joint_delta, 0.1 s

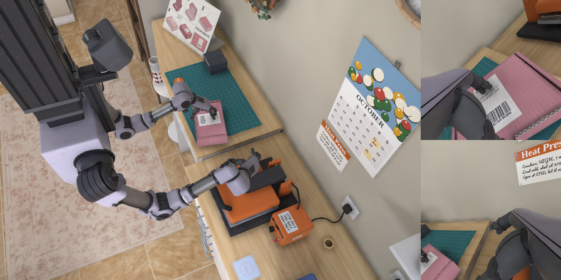R joints 21 0 97 44 -77 21, 584 -95 215, -9 78 -61, 100 9 -3, 96, tips 16 -12 123, 26 104 125, 5 106 125, -11 40 66, -27 38 60. L joints 8 0 103 6 -78 -10, 508 253 96, -6 1 -100, -98 19 6, 96, tips 15 13 123, 26 -106 124, 5 -106 125, -11 -40 66, -27 -38 59. Torso joints 710. Base. Camera 249 -785 1497, 15 53 -83, 95 -31 -3

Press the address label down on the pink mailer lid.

R499500502500499501500t500500500i500501500m500500500r500500500l500500500 L497500498499492501500t500500500i500499500m500508502r500500500l500500500
